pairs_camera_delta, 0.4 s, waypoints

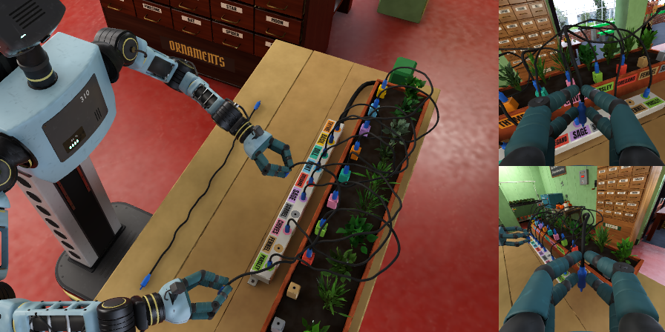R -60 261 983, 87 -15 46, 39 78 -49, 2, tips 19 -7 132, 19 11 132, -19 12 131, -19 -12 131. L 98 7 1266, 73 67 -15, -68 68 -28, 1, tips 19 6 132, 19 -11 132, -19 -11 131, -19 12 131. Base. Camera 1202, 0 -59 -81

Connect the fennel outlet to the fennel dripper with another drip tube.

R: position x=+46 y=-7 z=+39 rotation rx=-1.1 ry=+18.3 rz=+0.2 grip=-2 thumb thumb_x=+0 thumb_y=+16 thumb_z=-8 index index_x=+0 index_y=-22 index_z=-11 middle middle_x=+0 middle_y=-20 middle_z=-10 ring ring_x=+0 ring_y=+20 ring_z=-10 | L: position x=-43 y=+144 z=-39 rotation rx=-12.5 ry=+8.7 rz=+1.4 grip=-1 thumb thumb_x=+0 thumb_y=-14 thumb_z=-7 index index_x=+0 index_y=+23 index_z=-12 middle middle_x=+0 middle_y=+21 middle_z=-10 ring ring_x=+0 ring_y=-20 ring_z=-10 | base forward=+0 left=+0 turn_left=+0.0
